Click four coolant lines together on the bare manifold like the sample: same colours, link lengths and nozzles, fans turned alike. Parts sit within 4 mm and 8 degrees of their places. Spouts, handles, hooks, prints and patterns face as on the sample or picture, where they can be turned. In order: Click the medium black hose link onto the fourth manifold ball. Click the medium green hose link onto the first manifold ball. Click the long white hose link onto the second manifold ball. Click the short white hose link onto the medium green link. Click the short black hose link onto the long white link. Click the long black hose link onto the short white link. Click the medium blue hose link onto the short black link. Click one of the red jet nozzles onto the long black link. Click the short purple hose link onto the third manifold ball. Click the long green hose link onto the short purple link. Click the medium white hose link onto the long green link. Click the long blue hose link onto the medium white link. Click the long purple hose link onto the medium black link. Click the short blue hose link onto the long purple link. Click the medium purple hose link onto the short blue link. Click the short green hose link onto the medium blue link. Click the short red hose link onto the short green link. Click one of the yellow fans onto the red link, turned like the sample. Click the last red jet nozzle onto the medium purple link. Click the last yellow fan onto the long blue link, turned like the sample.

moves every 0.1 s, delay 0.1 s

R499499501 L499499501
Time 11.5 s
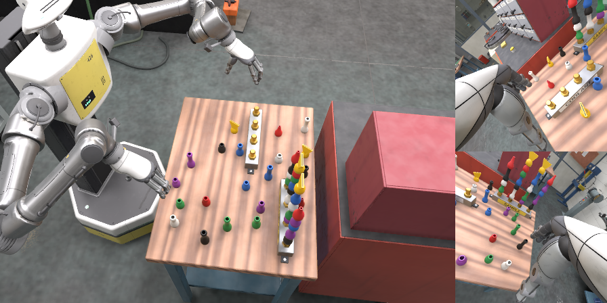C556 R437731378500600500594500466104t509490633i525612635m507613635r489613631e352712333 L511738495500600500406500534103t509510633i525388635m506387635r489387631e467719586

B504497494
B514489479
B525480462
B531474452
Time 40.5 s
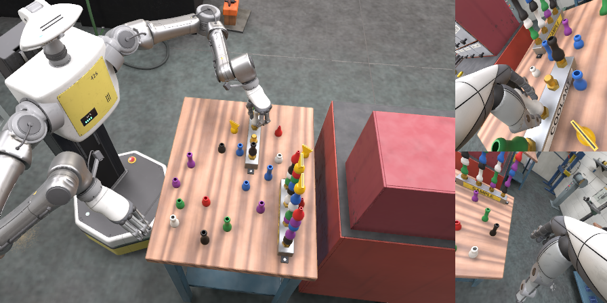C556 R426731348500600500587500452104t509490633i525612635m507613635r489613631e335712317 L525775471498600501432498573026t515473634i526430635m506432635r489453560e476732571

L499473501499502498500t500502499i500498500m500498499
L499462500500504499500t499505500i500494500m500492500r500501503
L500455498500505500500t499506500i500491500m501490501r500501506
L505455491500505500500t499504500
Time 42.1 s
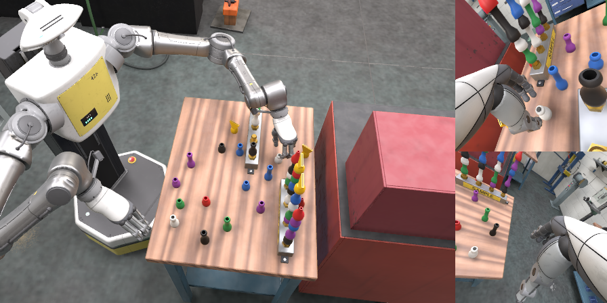C556 R426731348500600500587500452104t509490633i525612635m507613635r489613631e335712317 L547779438499600500452499588041t514478634i526421635m506421635r489456571e490738535

hold
hold
hold
hold
hold
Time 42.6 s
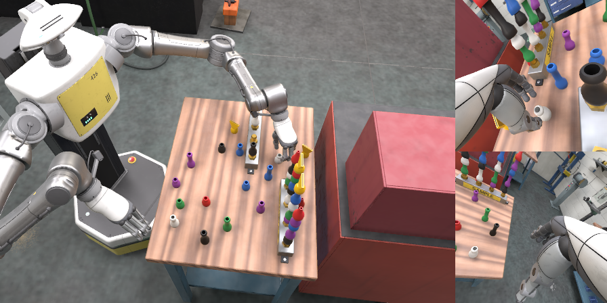C556 R426731348500600500587500452104t509490633i525612635m507613635r489613631e335712317 L547781437500600500453500588041t514478634i526421635m506421635r489456571e490739534

L500499501
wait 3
L499511501499500499500
L500522501
L500526502
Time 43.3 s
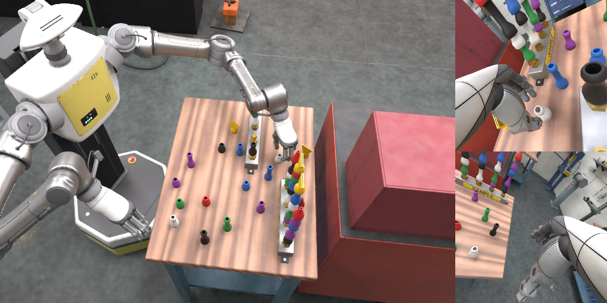C556 R426731348500600500587500452104t509490633i525612635m507613635r489613631e335712317 L548783437500600500453500588041t514478634i526421635m506421635r489456571e489740534

L499522501t500497500i500502500m500502500e498508497
L499515501t501494500i500505500m500505500
L499507501i500505500
Lt501494500i500505500m500505500
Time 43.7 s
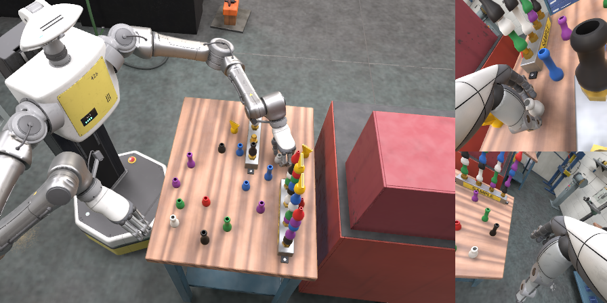C556 R426731348500600500587500452104t509490633i525612635m507613635r489613631e335712317 L548792437500600500453500588036t514475635i526423635m506422635r489456571e488744534

Lt501495500i500505500m500505500
Lt501495500i500505500m500505500
Lt500500499i500501500m500505500
Lm500505500
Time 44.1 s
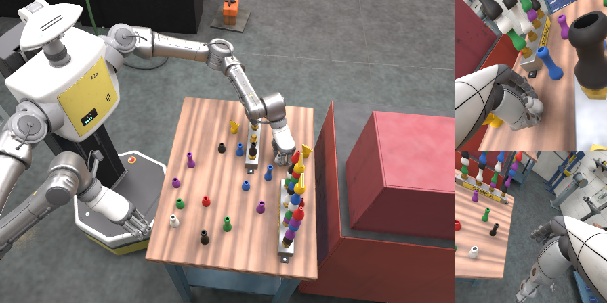C556 R426731348500600500587500452104t509490633i525612635m507613635r489613631e335712317 L548793437500600500453501588026t515470635i526427636m506429635r489456571e488744534

Lt501495499i500503499m500501499
Lt501488498i499506499m500502499r500500498
Lt501488498r500500497
Lt501488498i499506499m500504499r500500497
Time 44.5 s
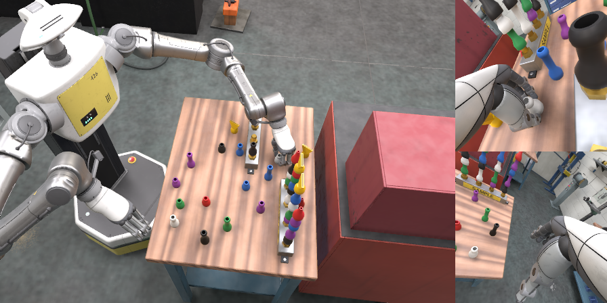C556 R426731348500600500587500452104t509490633i525612635m507613635r489613631e335712317 L548793437500600500453501588025t515470634i526428636m506430635r489456571e488744534

L499498501500499500500t501489497i499507498m500505498r500500497
L499489501t501489497i499508498r500500497
L499478502500499500500t501489497r500500497
L498465506500499500500t501489497i499507498r500500497
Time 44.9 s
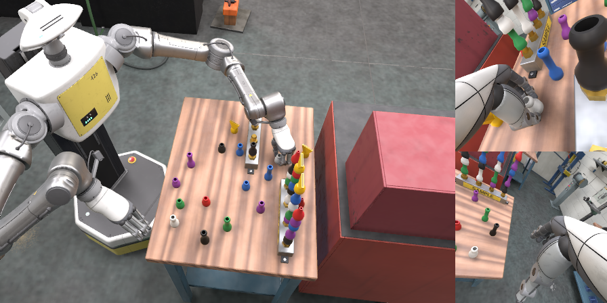C556 R426731348500600500587500452104t509490633i525612635m507613635r489613631e335712317 L548791437500600500452501588024t515469634i526428636m506431635r489456567e488744534

L495457511500498500500
L492455519500498500500t501488497r500499497
L488457527500498500500t501486497i499508498r500499497
L486460533500498500500t501485496i499509498m500505498
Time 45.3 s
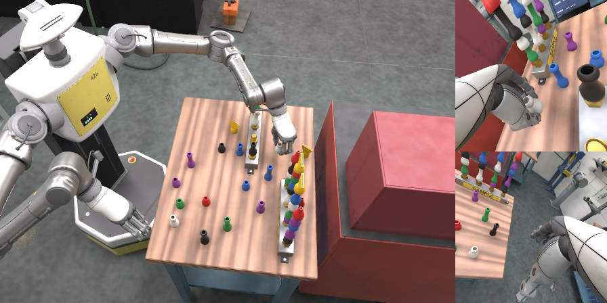C556 R426731348500600500587500452104t509490633i525612635m507613635r489613631e335712317 L546775441501600499450501587024t515469634i526428636m506431635r489456563e489737539

L485463537500497501500t501484496m500506498r500499498
L484468540500497501500t501485496r500498499
L483471542500498501500t501485496
L482475545500498501500t501485496
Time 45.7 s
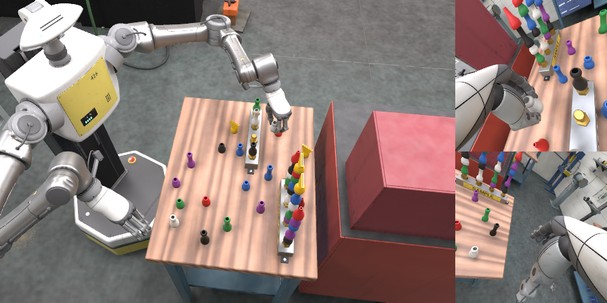C556 R426731348500600500587500452104t509490633i525612635m507613635r489613631e335712317 L540760456501600499447501585023t515469634i526428636m507431635r489454560e486728554

L482478546501498501500t501485496
L481483547501498501500t501485496e475474542
L481489548500498501500t501485496
L483500543500498501500t501485496
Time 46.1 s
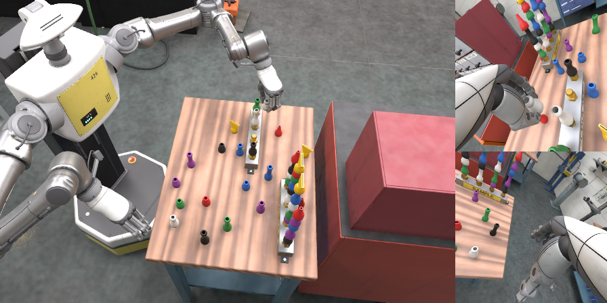C556 R426731348500600500587500452104t509490633i525612635m507613635r489613631e335712317 L533751474501600500444501583023t515469634i526428636m507431635r489453560e477718572

L486511535500498501500t501485496i498510497
L492516520t501485496
L496516509500499501500t501489497i498507498m500504498
L498511502t501489497i499507498
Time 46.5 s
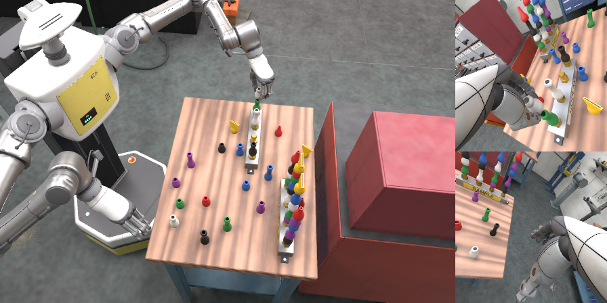C556 R426731349500600500587500452104t509490633i525612635m507613635r489613631e335712317 L528754488501600499442501582023t515469634i526428636m507431635r489453560e467711585

Lt501489497
Lt501489497m500503499
hold
hold
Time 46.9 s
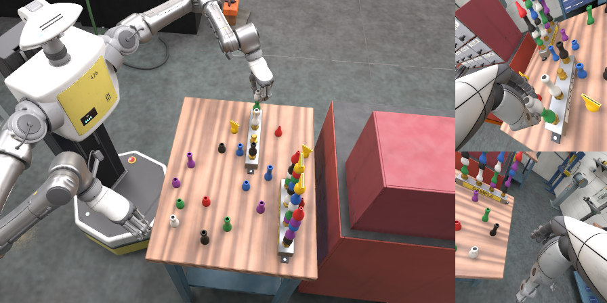C556 R426731348500600500587500452104t509490633i525612635m507613635r489613631e335712317 L528757489500600499442501581024t515470634i526428635m507431635r489453560e466712585

hold
L500502501t502483495i498510497m500506497
L500506502499500501500t503475492i498514496m500510496
L499509502t503474492
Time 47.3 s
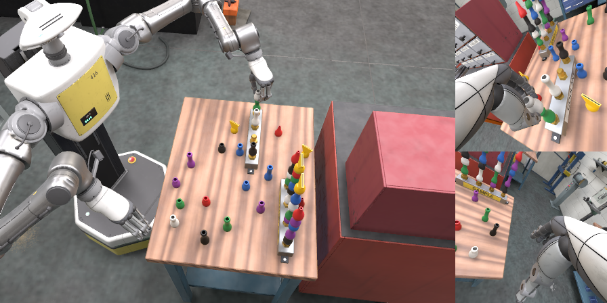C556 R426731348500600500587500452104t509490633i525612635m507613635r489613631e335712317 L528757489500600499442501581023t515469634i526428635m507431635r489453560e466712585

L499511501t502475492i498515496
L499515501t502475492
L499517500t502476492m499510496
L499515500t502475492
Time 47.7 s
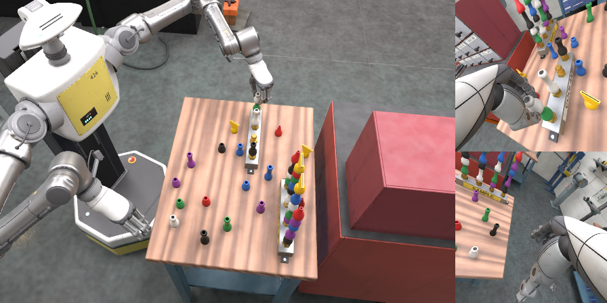C556 R426731348500600500587500452104t509490633i525612635m507613635r489613631e335712317 L528762489499600498442501581022t515468634i526428636m507431635r489453560e466715585

L499516501t503472490i497516495m499511496
L499509501t504468488i497516495m500512495
L499501501t504465485i497518494m500514494
L499500501t504465485
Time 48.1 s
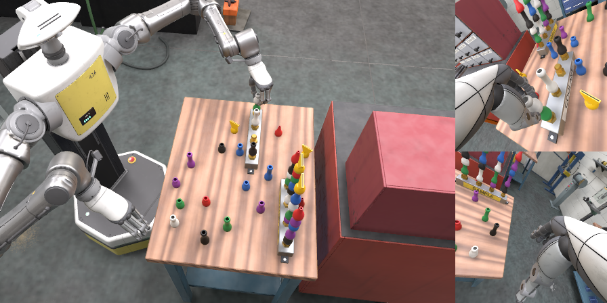C556 R426731348500600500587500452104t509490633i525612635m507613635r489613631e336712317 L528763489500600498442502581021t515468634i526429635m506432634r489453560e466716585

Lt504465485
Lt504465485
Lt504465486
L499500500t504465486
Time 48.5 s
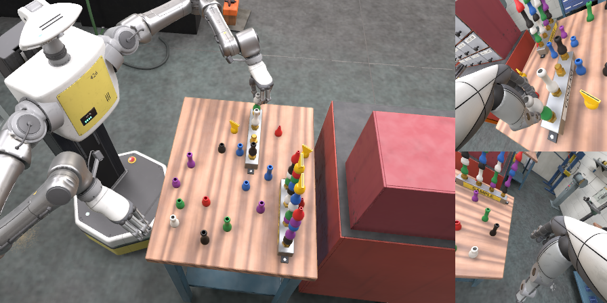C556 R426731348500600500587500452104t509490633i525612635m507613635r489613631e335712317 L528763489499600498442501581021t516468634i526429635m507432634r489453560e466715586

L499499500t504465486
L499497500t503473491i498514496m499511496
L499498500t501491498i499505499m500504499
L499499500t500500499i500499500m500499500
L499498500501500499500t500500499
L498494500502500499500t500500499i500499500
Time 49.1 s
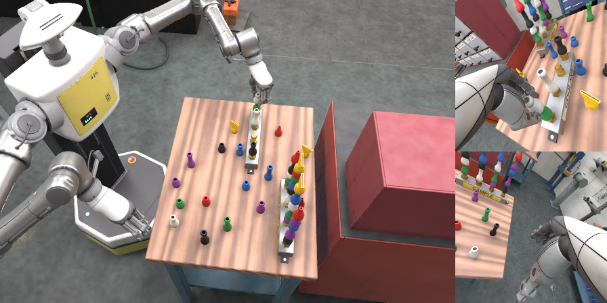C556 R426731348500600500587500452104t509490633i525612635m507613635r489613631e335712317 L528763489499600498442501581023t515470634i527428636m507431635r489453560e466715585

L498484500502503499500i500499500m500499500
L497474498501506499500t500501500i500497500m500497500
L489469490500509500500t499506500i500494500m500493500r500501503
L480471480500511500500t499508500i499492500m500491500r500501506
